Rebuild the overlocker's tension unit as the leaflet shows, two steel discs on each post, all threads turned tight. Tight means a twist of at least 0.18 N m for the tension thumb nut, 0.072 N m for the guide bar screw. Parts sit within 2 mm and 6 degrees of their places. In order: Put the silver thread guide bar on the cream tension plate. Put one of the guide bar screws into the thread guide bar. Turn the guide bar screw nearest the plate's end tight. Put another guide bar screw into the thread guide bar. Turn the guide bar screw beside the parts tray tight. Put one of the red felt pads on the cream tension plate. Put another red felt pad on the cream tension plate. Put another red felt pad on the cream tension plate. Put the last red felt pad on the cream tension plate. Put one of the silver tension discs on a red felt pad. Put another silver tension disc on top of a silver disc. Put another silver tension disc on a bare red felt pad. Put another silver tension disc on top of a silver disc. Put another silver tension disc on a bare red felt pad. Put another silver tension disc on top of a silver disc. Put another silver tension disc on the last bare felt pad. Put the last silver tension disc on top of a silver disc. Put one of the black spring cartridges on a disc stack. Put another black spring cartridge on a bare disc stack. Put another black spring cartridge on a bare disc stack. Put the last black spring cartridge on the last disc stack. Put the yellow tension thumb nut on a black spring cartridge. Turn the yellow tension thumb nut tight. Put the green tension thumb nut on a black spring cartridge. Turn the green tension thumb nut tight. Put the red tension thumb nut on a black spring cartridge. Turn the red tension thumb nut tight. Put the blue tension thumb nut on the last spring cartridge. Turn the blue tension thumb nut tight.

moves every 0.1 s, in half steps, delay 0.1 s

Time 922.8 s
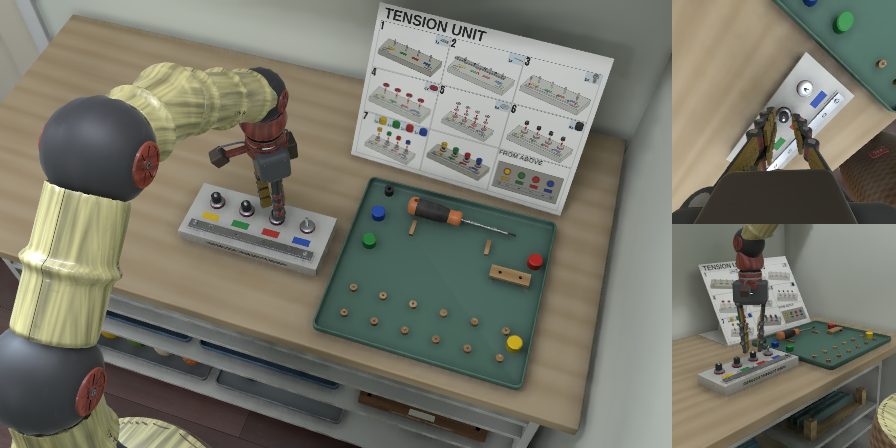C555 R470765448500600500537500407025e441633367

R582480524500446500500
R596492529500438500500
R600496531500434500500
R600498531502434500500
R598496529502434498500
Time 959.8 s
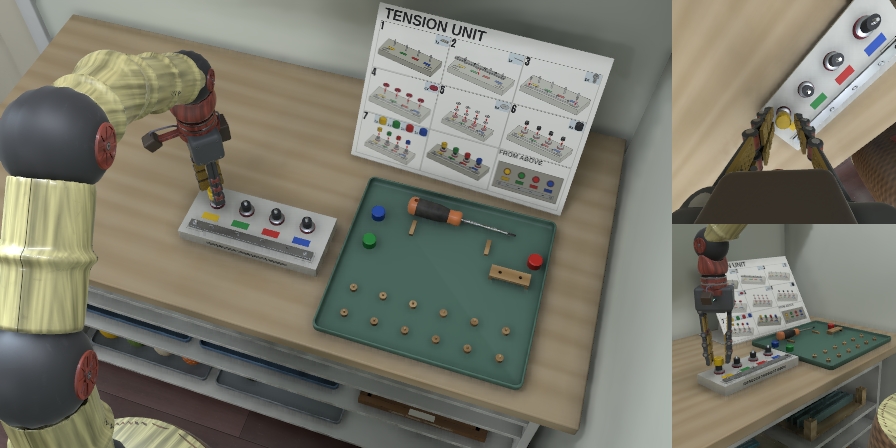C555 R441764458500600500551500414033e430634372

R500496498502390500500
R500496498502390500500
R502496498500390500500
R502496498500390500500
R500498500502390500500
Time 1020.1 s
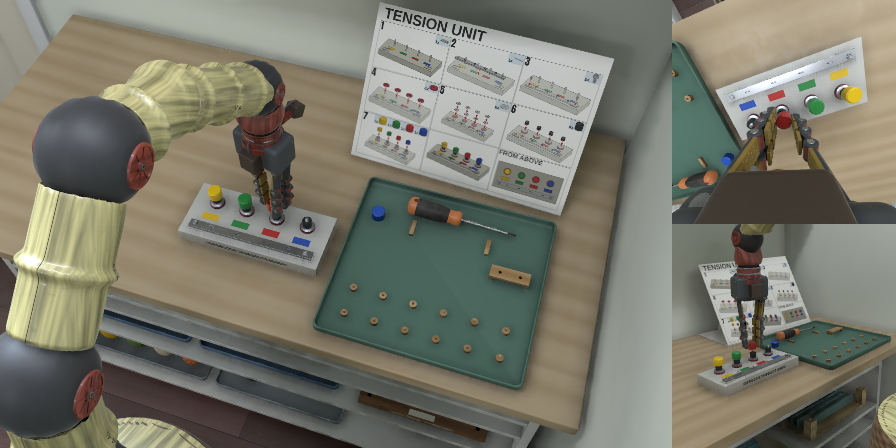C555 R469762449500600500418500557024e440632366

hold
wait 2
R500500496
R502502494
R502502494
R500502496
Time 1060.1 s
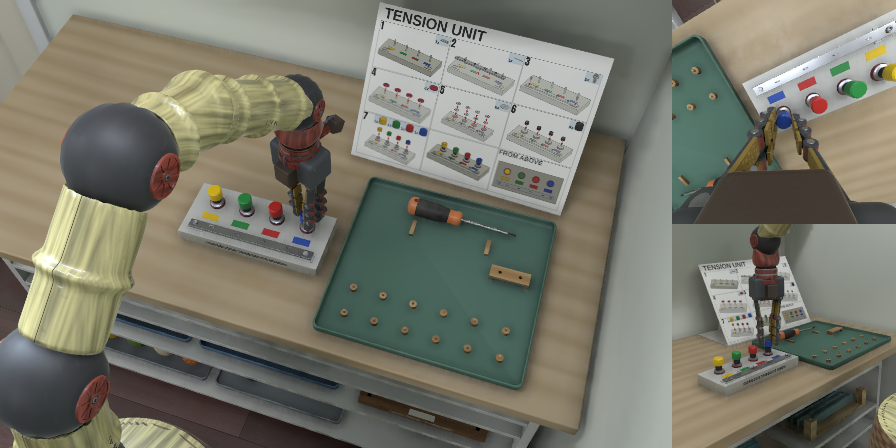C555 R483764444500600500424500565024e447633365

R502498500500590500500
R502498498500608500500
R504498498500610500500
R504498498500612500500
R504498498500612500500
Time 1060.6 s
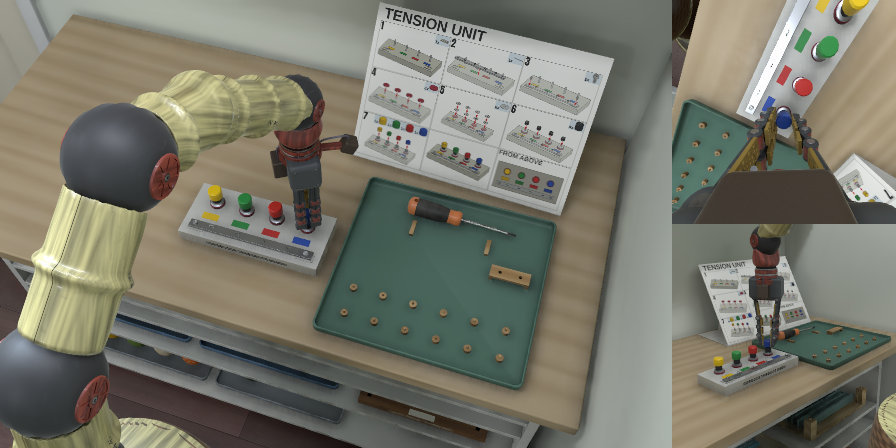C555 R483764444500600500487500599024e447633365

R504498498500610500500
R504498496500610500500
R504498496500610500500
R504498496500610500500
R504498496500610502500
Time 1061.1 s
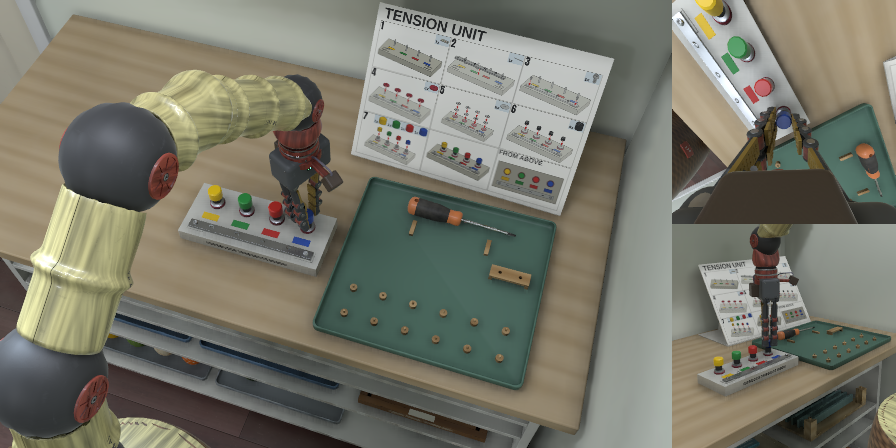C555 R484764444501600500579499561024e447633365

R504498494500612502500
R504498494498612500500
R502498494498610500500
R502498494500610500500
R502498494500610500500
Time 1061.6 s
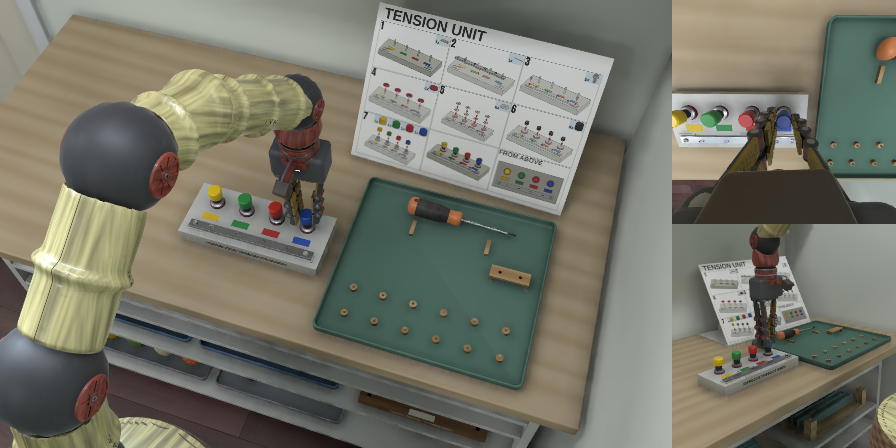C555 R484764444501600500593499463024e447633365

R502498494500610502500
R500498494500612502500
R500498494498612500500
R500498494498610500500
R500498496500610500500
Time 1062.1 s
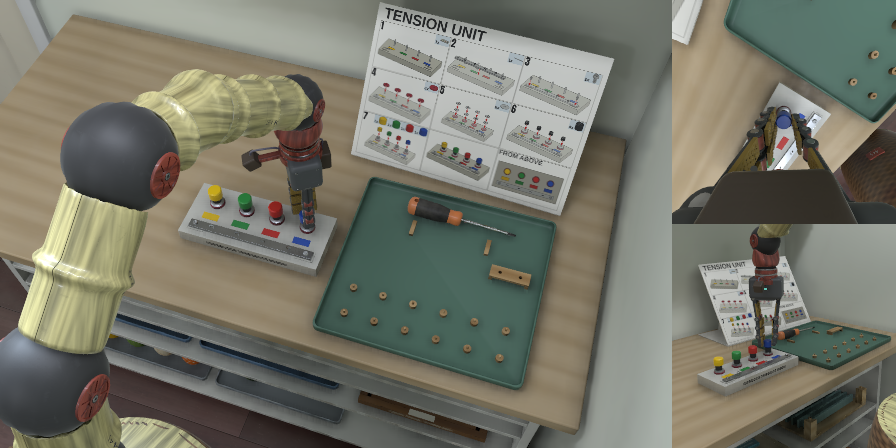C555 R484764443500600500516500401024e447633365

R500498496500610500500
R500498496500610502500
R500498496500610502500
R500498498498610500500
R500498498498610500500
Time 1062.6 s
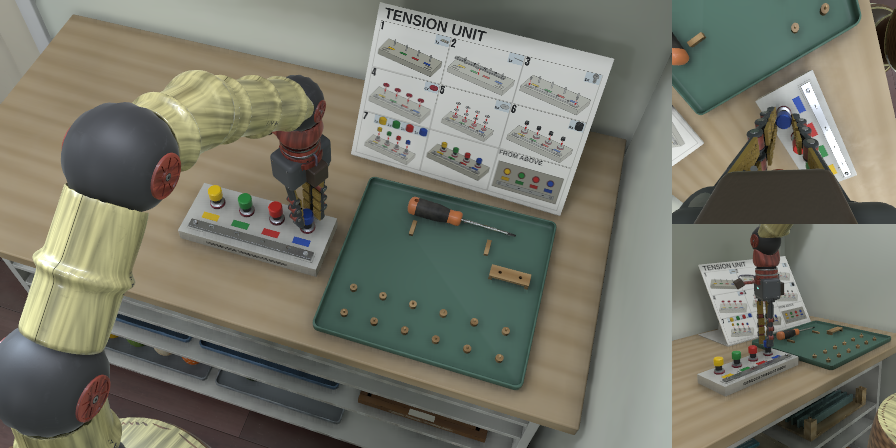C555 R483764443500600500423500436024e447633365

R500498498500610500500
R500498498500602500510
R500498498500562500509
hold
R500498498500502500500
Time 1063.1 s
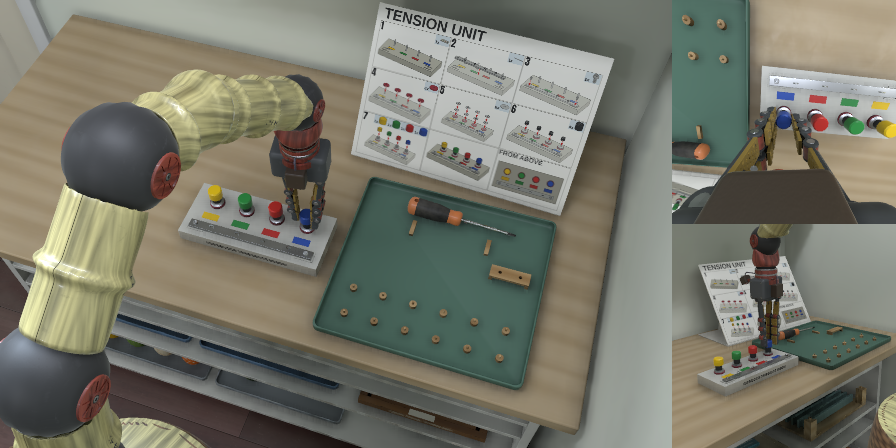C555 R483764443500600500402500520024e447633366

hold
hold
hold
hold
hold
R502496498500454500500
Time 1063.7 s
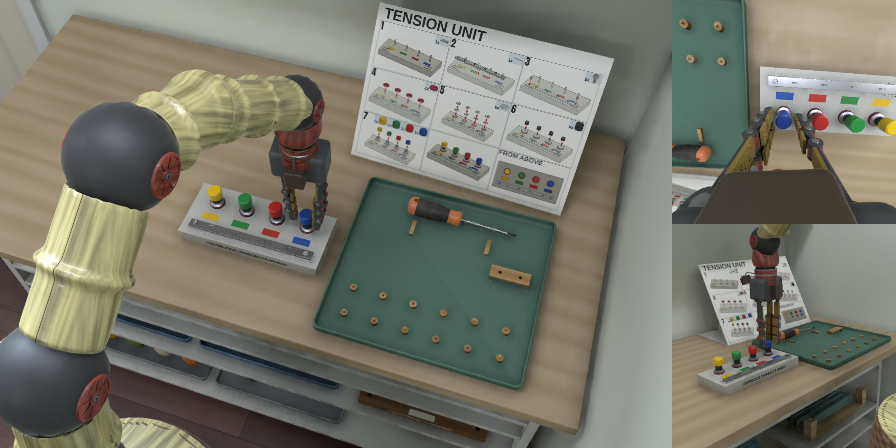C555 R483764444500600500402500521033e447633366

R502496496500408500500
R502496496502392502500
R500496496502390502500
R502496496500390500500
R502496496500390498500
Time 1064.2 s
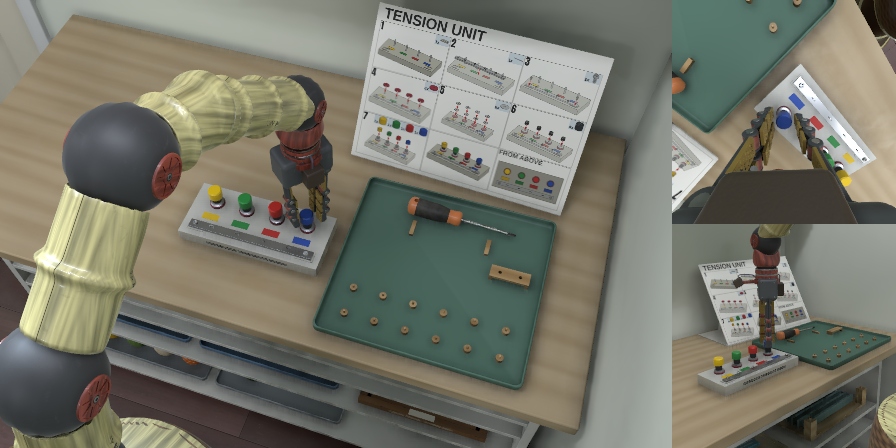C555 R484764443499600500420499440033e447633365

R502496498500390500500
R500496496500390500500
R502496496502390500500
R502496498502390500500
R502496498500390500500
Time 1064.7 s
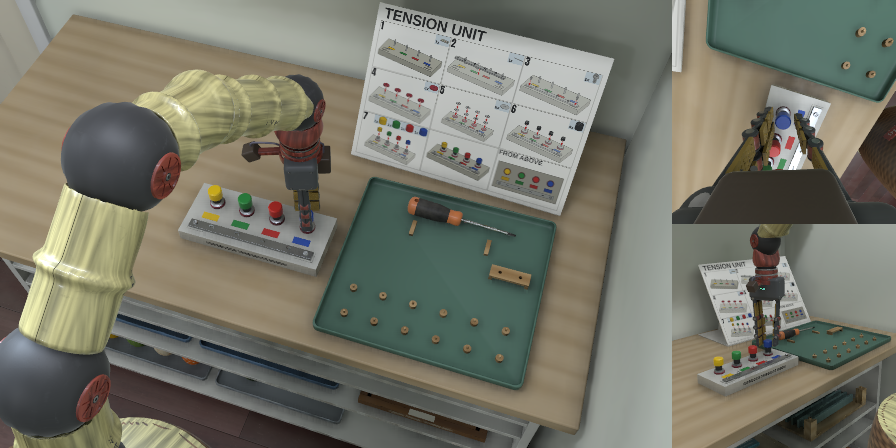C555 R484764443500600500512500401033e447633365

R500498498500390500500
R500498498500390500500
R500496498500390500500
R502496498500390500500
R502496498502390500500
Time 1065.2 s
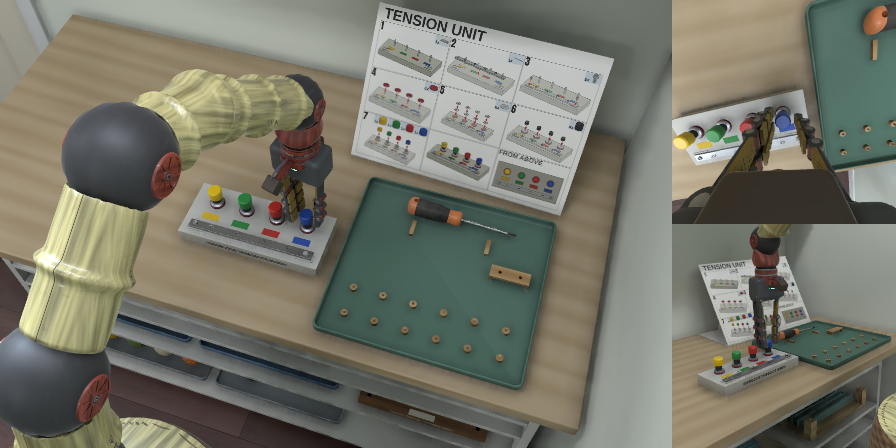C555 R484764443500600499592499461033e447633366

R500498498502390500500
R500496498500392500500
R500496498500390500500
R500496500502390500500
R500498498502390500500
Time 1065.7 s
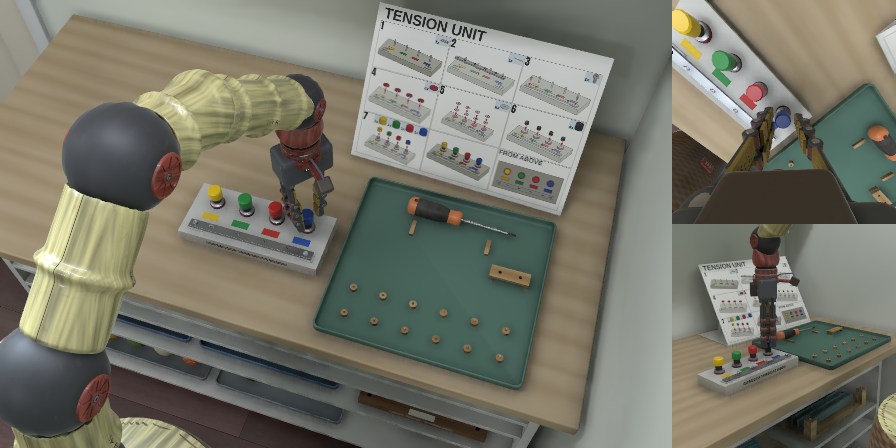C555 R484764444500600500580500559033e447633366

R500496496500390500500
R500496496500390500500
R500496498502390500500
R500498498502390500500
R500496498502390500500
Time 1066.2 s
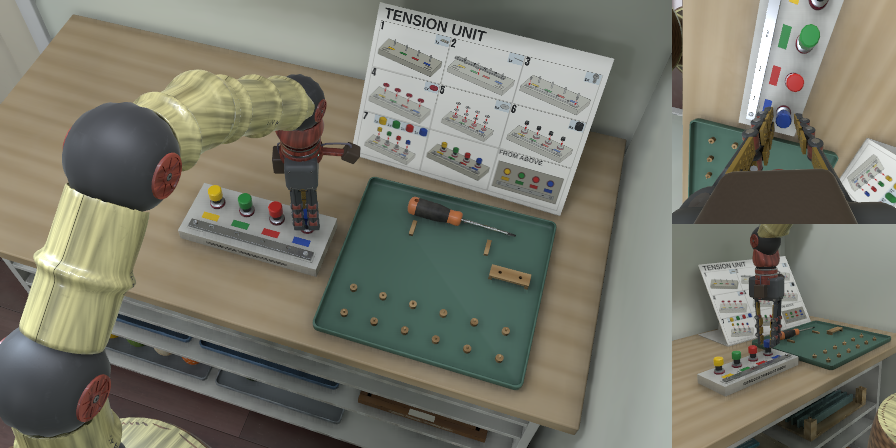C555 R484764444500600500489500599033e447633366

R498496496500390500500
R500496496500398500484
R500498498502440500500
R500498498502490500500
R500496496500546500500
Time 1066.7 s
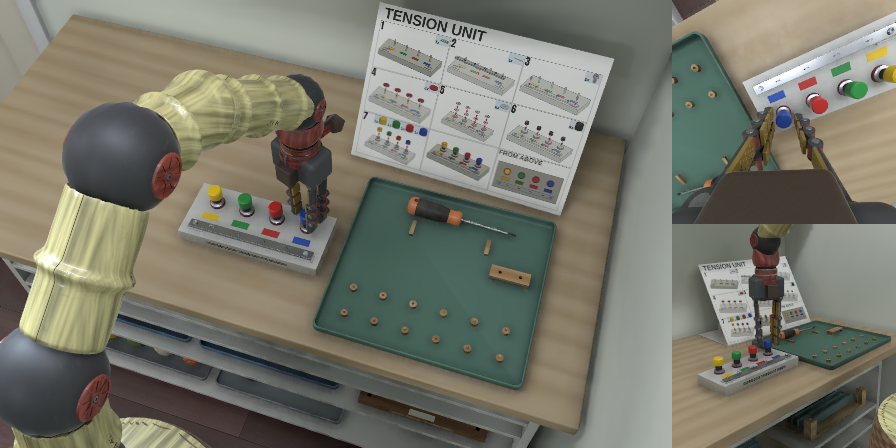C555 R484764444500600500422499563033e447633366

R502496498500588500500
R502496498500606500500
R502496498500610500500
R502498498500610500500
R502498498500610500500
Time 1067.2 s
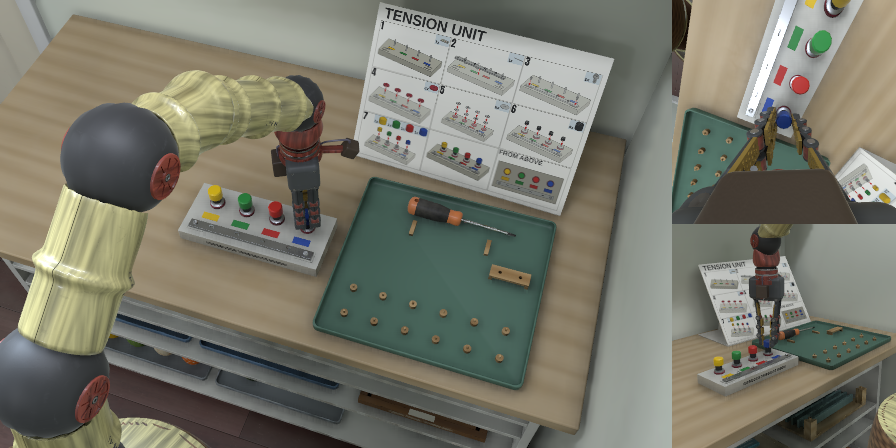C555 R484764444500600501497499600024e447633365

R502498498498610500500
R504498498498610500500
R504498498500610500500
R504498498500610500500
R504498498500610500500
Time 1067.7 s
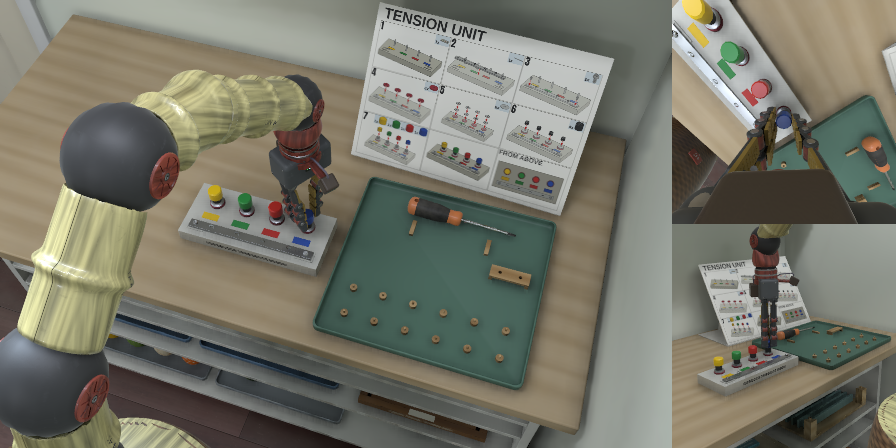C555 R484764443501600500585500553024e447633366

R504498498500610500500
R504498498500610500500
R504498496500610500500
R504498496500610500500
R504498496500610500500
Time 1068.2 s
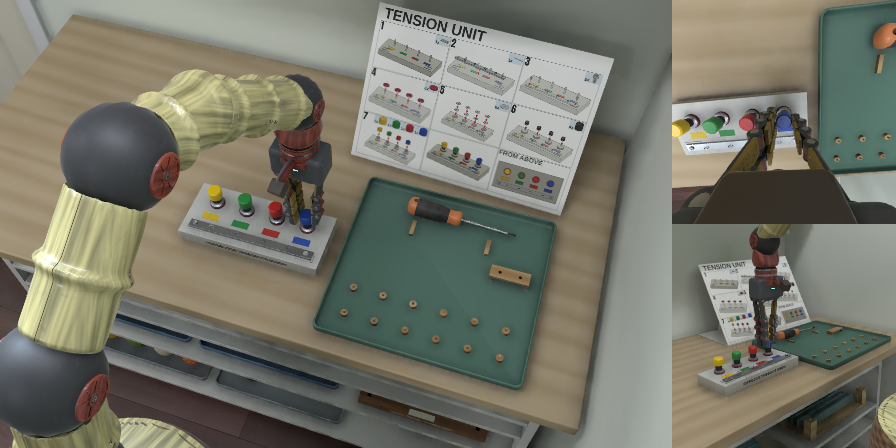C555 R484764443500600500593500464024e447633366

R504498496500610500500
R502498496500610500500
R502498496500610500500
R502498496498610500500
R502498496498610500500
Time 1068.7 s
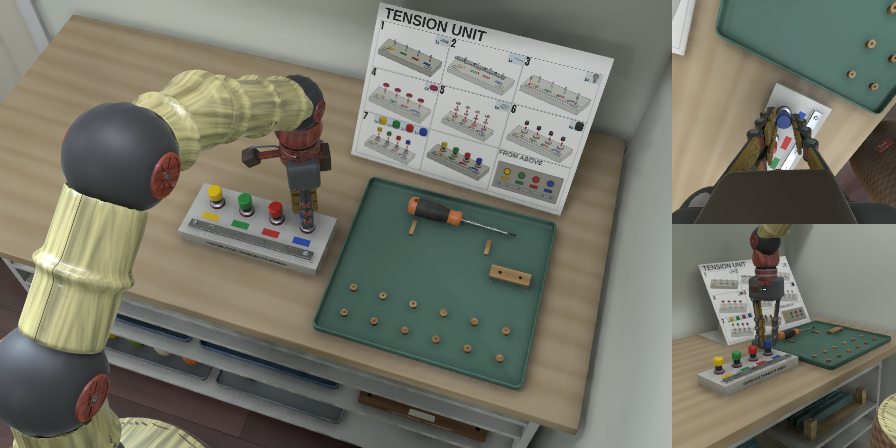C555 R483764443500600500505500400024e447633366

R502498496498610500500
R502498496498610500500
R502498496498608500500
R502498496498608500500
R502498496498610502500
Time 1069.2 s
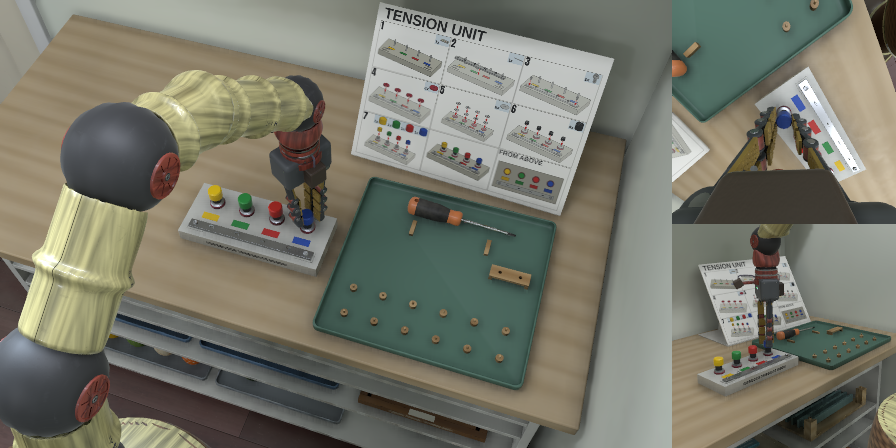C555 R483764444500600500417500444024e447633365

R502498496498610502500
R502498496498602502510
R500498496500564502509
hold
hold
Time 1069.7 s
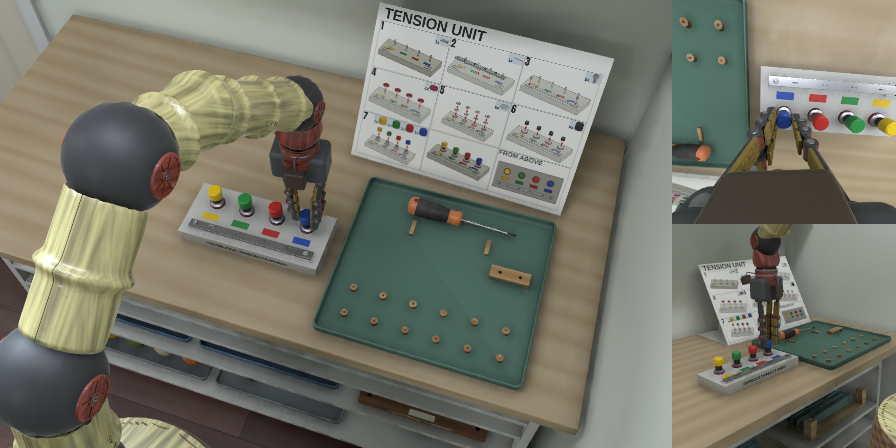C555 R483764444500600501402500521024e447633365

hold
R502496498500500500500
hold
hold
hold
R500496496500454500500
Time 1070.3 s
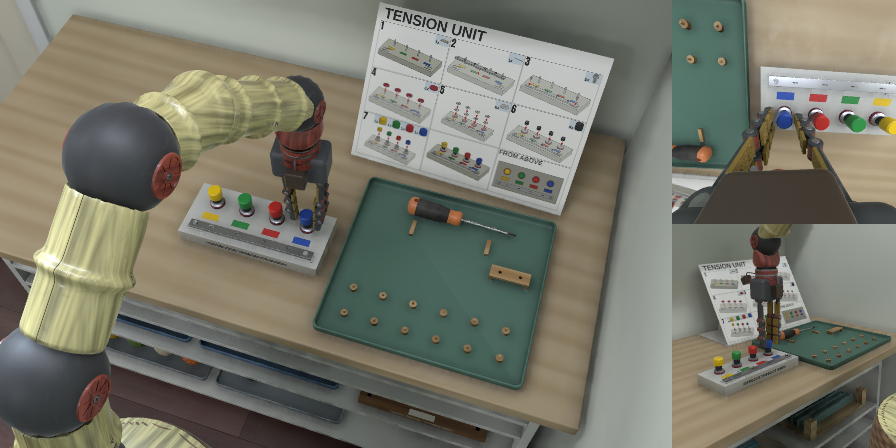C555 R484764443500600500402500521033e447633366

R500496496500408500500
R498496498500390500500
R500498498500390500500
R500498496500390500500
R500496496502390500500
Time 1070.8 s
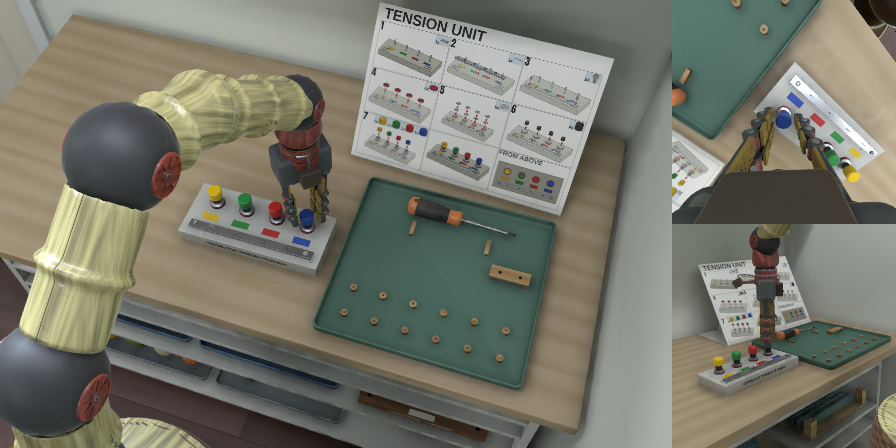C555 R483764443500600500414500448033e447633366

R500494496502390502500
R502496496500390500500
R502498498500390500500
R502498498500390500500
R502496498500390500500
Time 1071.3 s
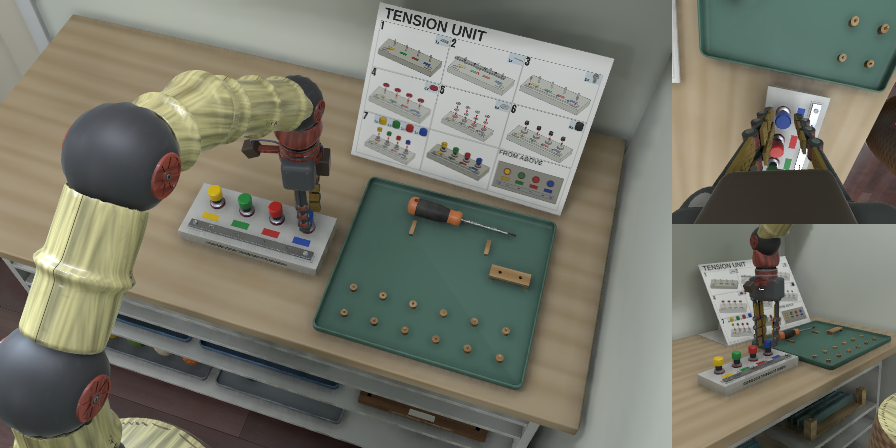C555 R483764443500600500502500400033e447633366

R502496498500390500500
R500496498502390500500
R500496498502390500500
R500496498500392500500
R502498498500392500500
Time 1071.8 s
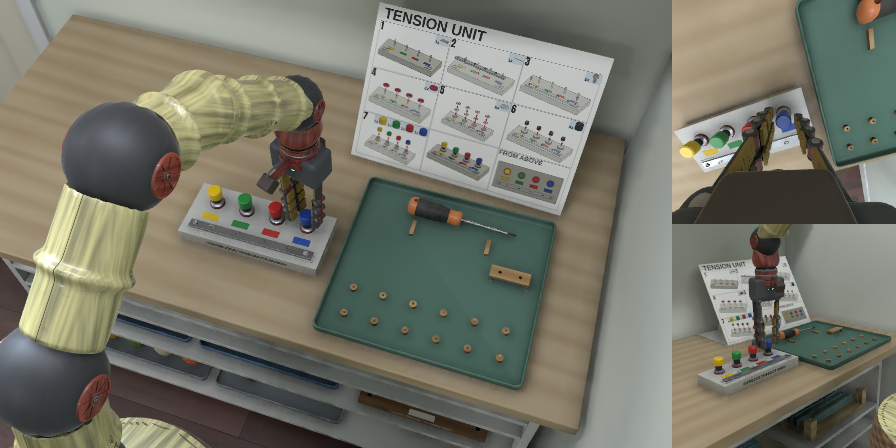C555 R484764443500600500587500451033e447633366

R502498498500390500500
R500496498502390500500
R498496498502390500500
R500496498500390500500
R500496498500390500500
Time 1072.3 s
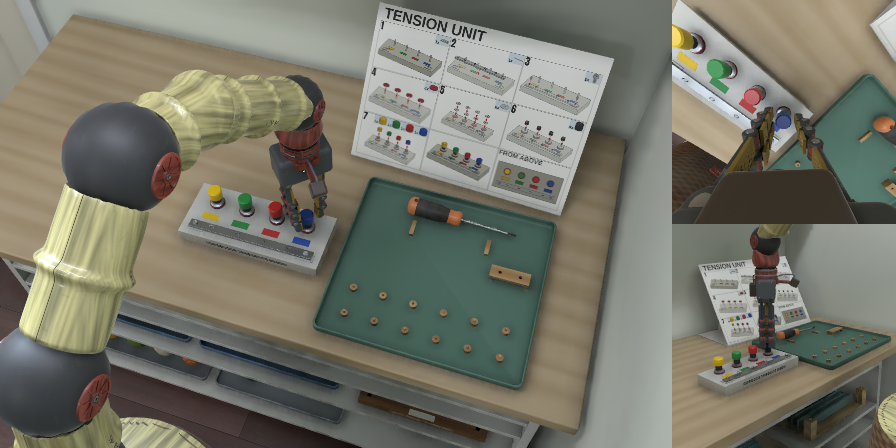C555 R484764444500600500587500550033e447633366

R500496498502390500500
R500498496502390500500
R500496496502390500500
R500496498500390500500
R500496498500390500500
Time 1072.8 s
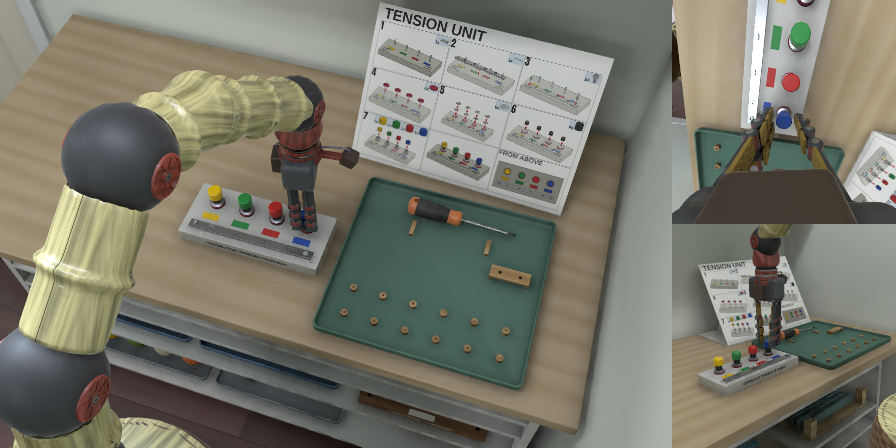C555 R483764444500600500500500600033e447633365

R500498498502390500500
R500498496502398500483
R500496496500440500500
R500496498500490500500
R500496498500546500500
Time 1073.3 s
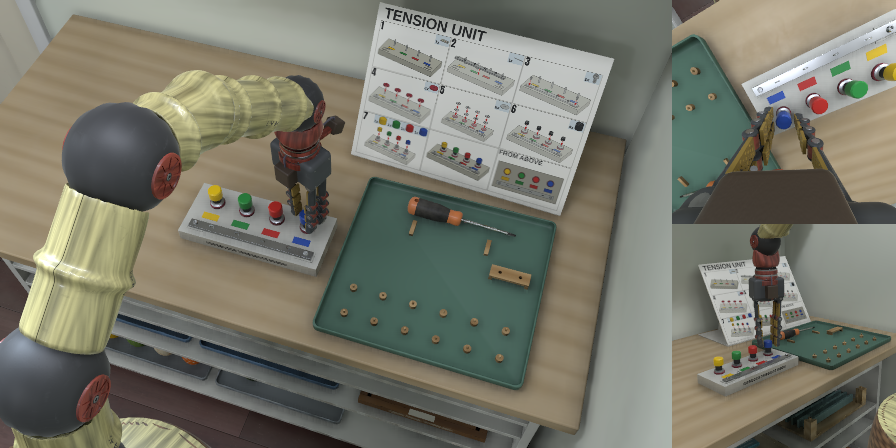C555 R483764444500600500423500563033e447633366

R500496496500588500500
R500496498500606500500
R500496498500610500500
R500496498500610500500
R502496498500610500500
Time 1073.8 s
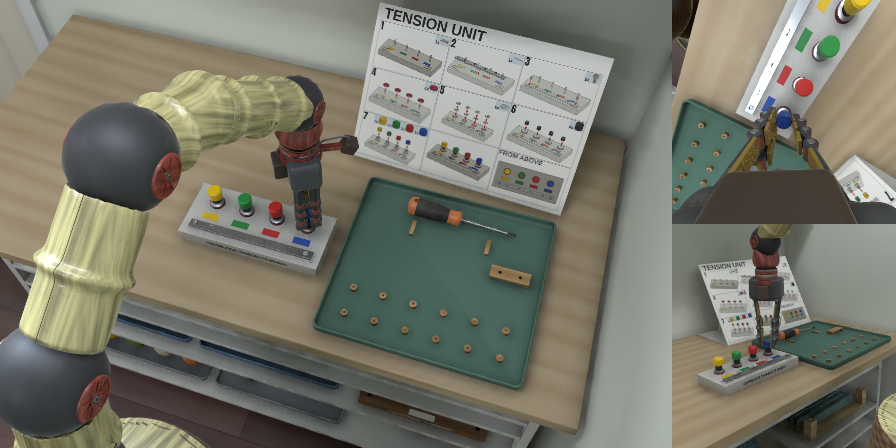C555 R483764444500600500487500599024e447633366

R502496498500610500500
R502496498500610500504
R502496498500610500500
R502496498500610500500
R502496498500610502500
